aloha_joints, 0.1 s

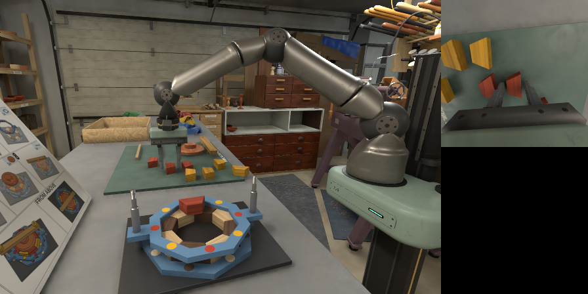R joints 39 51 33 76 -29 61 -93, 627 -214 33, 0 0 -100, 100 2 0, 42. Torso joints 521. Base. Camera 646 517 293, -24 -93 -27, -97 24 1
[0.682, 0.894, 0.568, 1.332, -0.498, 1.058, -1.628, 0.38, 0.521, 0.000, 0.000, 0.000]

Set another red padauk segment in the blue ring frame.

[0.681, 0.896, 0.568, 1.327, -0.498, 1.060, -1.630, 0.16, 0.521, 0.000, 0.000, 0.000]
